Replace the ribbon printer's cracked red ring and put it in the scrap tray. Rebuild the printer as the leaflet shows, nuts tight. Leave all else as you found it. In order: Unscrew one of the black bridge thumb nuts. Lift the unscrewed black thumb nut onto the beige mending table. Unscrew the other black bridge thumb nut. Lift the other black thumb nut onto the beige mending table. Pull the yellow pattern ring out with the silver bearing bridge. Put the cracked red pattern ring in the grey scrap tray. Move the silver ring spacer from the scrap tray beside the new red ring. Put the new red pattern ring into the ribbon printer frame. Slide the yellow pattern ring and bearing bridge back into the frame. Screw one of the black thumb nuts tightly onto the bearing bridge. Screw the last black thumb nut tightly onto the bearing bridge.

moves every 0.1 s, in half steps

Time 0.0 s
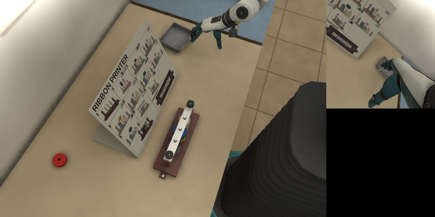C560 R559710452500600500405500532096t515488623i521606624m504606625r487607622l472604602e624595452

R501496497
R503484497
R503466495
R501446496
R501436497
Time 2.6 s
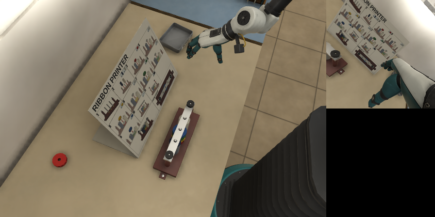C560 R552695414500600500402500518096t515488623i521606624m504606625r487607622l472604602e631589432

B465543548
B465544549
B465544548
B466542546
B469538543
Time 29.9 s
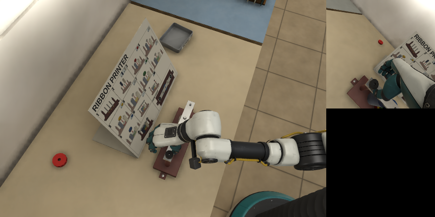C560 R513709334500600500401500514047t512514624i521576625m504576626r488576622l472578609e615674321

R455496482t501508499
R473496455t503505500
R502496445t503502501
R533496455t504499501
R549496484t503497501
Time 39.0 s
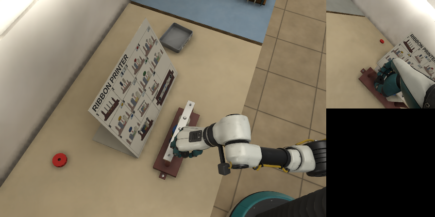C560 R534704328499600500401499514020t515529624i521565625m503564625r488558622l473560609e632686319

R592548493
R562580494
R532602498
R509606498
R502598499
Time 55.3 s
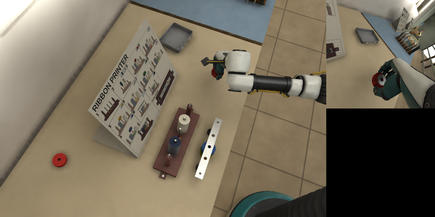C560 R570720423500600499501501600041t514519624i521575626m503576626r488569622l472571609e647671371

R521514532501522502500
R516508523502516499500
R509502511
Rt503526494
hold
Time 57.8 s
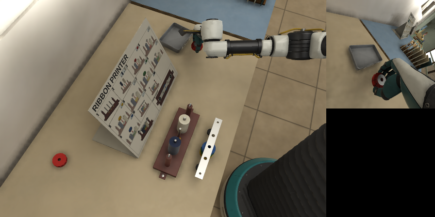C560 R550722460500600500495500600042t515518624i521575626m503575626r488569622l472571609e631670417

B490459521
B491461519
B491463518
B492466518
B493469516
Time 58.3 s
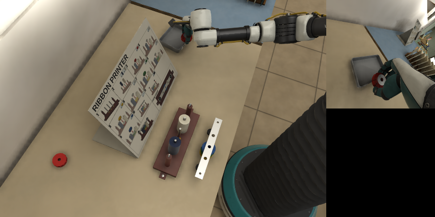C560 R540723471500600500488500599042t515518624i521575626m503575626r488569622l472571609e624670434

B493472514
B494475512
B495479511
R501496497 B495483509
B496487506
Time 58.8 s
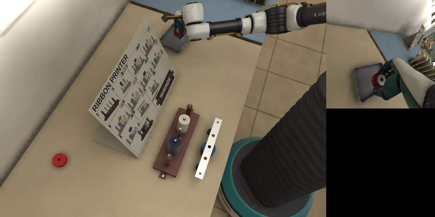C560 R532723479500600500483500598042t515518624i521575626m503575626r488569622l472571609e618670445

B498492504
B499496502
hold
hold
hold
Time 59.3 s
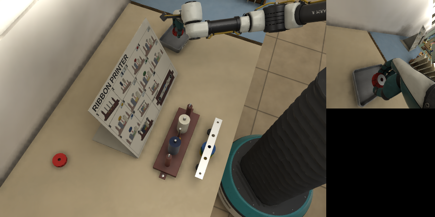C560 R531722480500600500482500598042t515518624i521575626m503575626r488569622l472571609e617670447

hold
hold
hold
hold
R496514501
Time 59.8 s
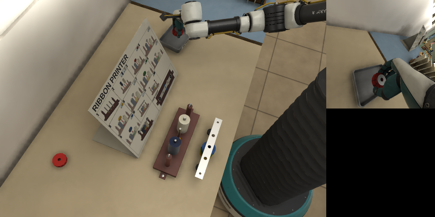C560 R531722480500600500482500598042t515518624i521575626m503575626r488569622l472571609e617670446

R491534504
R492548501
R497548499
R501542497
R503528497
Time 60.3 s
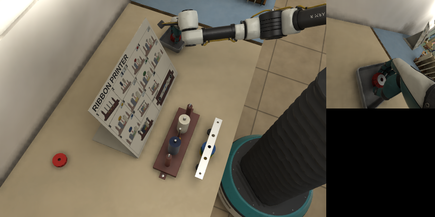C560 R529734480501600500482500598042t515518624i521575626m503575626r488569622l472571609e613672439

R504512499
hold
hold
Rt502520496i499487498m501492498
Rt500507499i500496499m500497499
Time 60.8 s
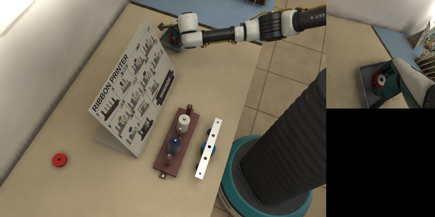C560 R529736480500600500482500598042t516518624i521574626m504575626r488569622l472571609e612673438

Rt500499500i500501500m500501500r500501500l500501500
R502494499t500497500i500503500m500503500r500504500l500504500
R502478499t500496500i500505500m500505500r500506500l500506500
R502458499t500494500i500508500m500509500r500513500l500512500
R502450499t500496500i500505500m500505500l500510500
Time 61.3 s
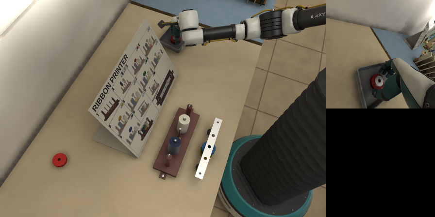C560 R529731480500600500482500598056t515511625i521582626m503583626r488579622l472581610e614672440

R502456499t500498500m501502500
R503472497t500501500m501499500
hold
hold
hold
Rt500499500i500501500m500499500
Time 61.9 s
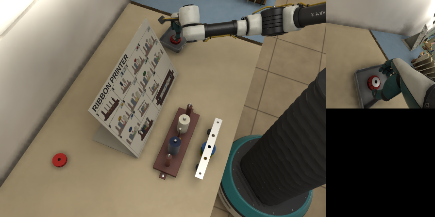C560 R529727480500600500482500598056t515511625i521583626m504583626r488583622l472584609e615671443

Rt500494501i499507501m500488496r500494498l501499500
Rt500486500i497515500m500470480r500476489l503483499
Rt500481499i495519498m501465461r502459466l506461484
Rt500483498i495515497m502476457r502466452l506458462
R502496499r502484462l503476455
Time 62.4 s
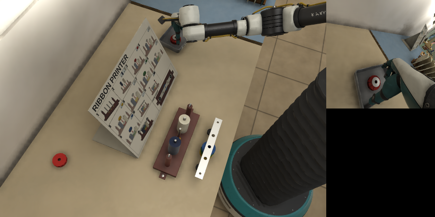C560 R529727480500600500482500598069t515490624i516604624m506544582r490540579l479540582e615671443

Rm501499489l500494470
Rm500500496l500500487
Rm500500498r500501495l501500496
Rr500501496
Rt500506501i500488502
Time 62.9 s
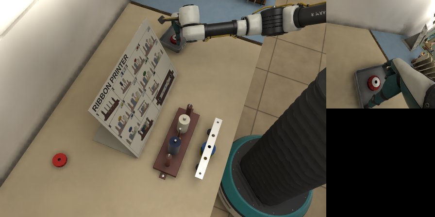C560 R529727480500600500482500598071t515488623i515605624m506544575r490540566l479539560e615671443

R502498499t500512501i500482497
R504500499t500514501i500484495
R504502499t500511497i501486484
R504502499t500511491i501488486
R504502499t500513483i501491490
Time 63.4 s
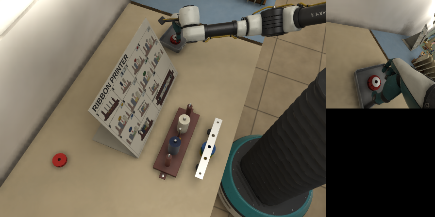C560 R529728481500600500482500598036t516509619i516577609m506544575r490540566l479539560e615671443

R504500499i500497497
R504500500t499504495l500500499
R504500500t500504500i501495499m500500498r500500498l500501498
R504502500t501503498i500499500m500500499r500499500l500501500
R504506499t501504498i501496499r500500499l501500500
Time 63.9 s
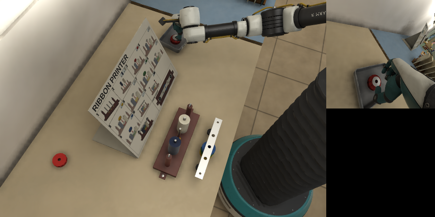C560 R530729481500600500482500598025t516518608i517573607m506544573r490540566l479539559e615672443

R504520499t501509496i501492497m500500497r500500498l500500498
R504532499t500501499i500501500m500500501r500500501l500499500
R501532497t500498499i499505501r500500501l500500501
R501524497i499507502
R501512497
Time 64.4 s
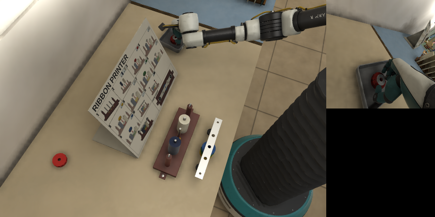C560 R530737481500600500482500598024t516519606i516574607m506544574r490540566l479539559e613673439

R504502499
hold
Rt501499500
Rt500500501i500499500
Rt500504500i500495500
hold
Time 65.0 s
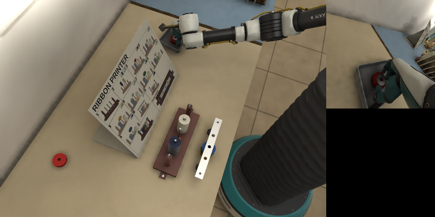C560 R530737481500600500482500598024t516520606i516574608m506544574r490540566l479539560e613673438

Ri500501500
Ri500503500
hold
Rt501503500
Rt501503500
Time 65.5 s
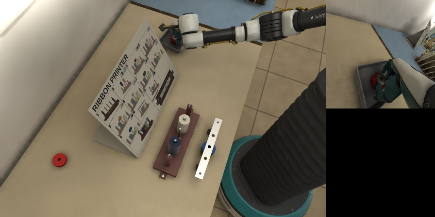C560 R530737481500600500482500598020t517524606i517574608m506544574r490540566l479539560e613673438

Rt501503500
hold
hold
Rt500498501
Rt499499500i500497499m500500499r500500499l500500499
Rt499501500i500495499m500500497r500500497l500500497
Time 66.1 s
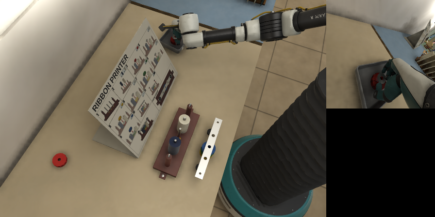C560 R530737481500600500482500598018t517525606i517573607m506544574r490540565l479539559e613673438

Rt500502499l501500497
Ri500497499m500500497r500500497
Rt500502499m500500497r500500497l501501498
R501490497i500498500m500500497l500500498
R501484497t500502500i500498500m500500497r500500497l500500498
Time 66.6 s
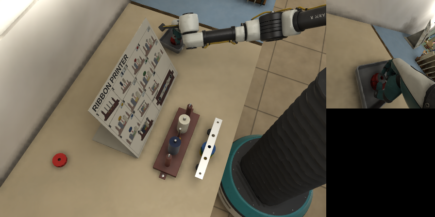C560 R530737481500600500482500598014t517527605i517570607m506544569r490540561l479540555e613673438

R502478499i500497500m500500497l500500498
R502474499m500500497r500501498l500501498
R502462499t500503499
R505450496t501503499m500501498r500501499l500501499
R515444477500494500500i501497499r500501499
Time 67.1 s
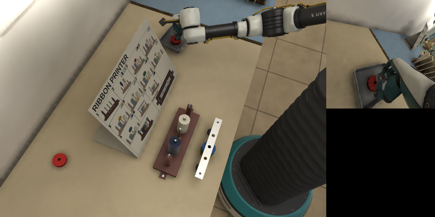C560 R530730481500600500482500598014t517528606i517569607m506544565r490541559l478541553e615672443

R526446447500484500500
R539450423500476500500r499501499
R544452410498474501500i500497499
R548452402497472499500
R546454403499472498500
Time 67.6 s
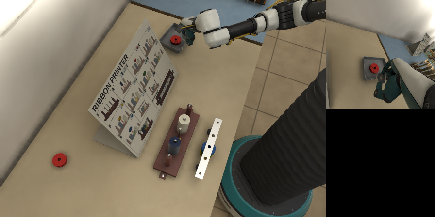C560 R540716460499600500462499592014t518528606i517569607m506545564r490542557l478541552e629672453

R546456403499472498500
R546456403497472499500
R544458408497472499500
R537462419500476500500
R530470435500482500500
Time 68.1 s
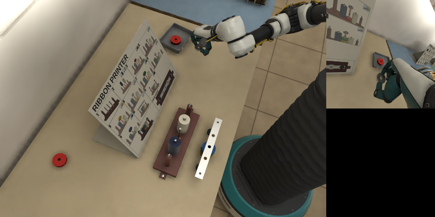C560 R551706438499600500442499581014t518528606i517569607m506545564r490542557l478541552e637675453

R521476449499486498500
R514484469499490498500
R505492485
hold
hold
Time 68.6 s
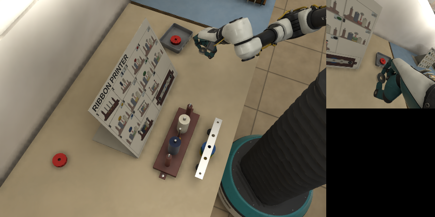C560 R553704433500600500437500578014t518528606i517569607m506545564r490542557l478541552e638679449

hold
hold
hold
R498498494
hold
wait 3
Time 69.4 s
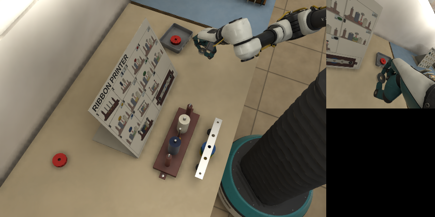C560 R553704433500600500437500578014t518528606i517569607m506545564r490542557l478541552e638679448

B503502500
B508506501
B514510501
B519514502
B524518502
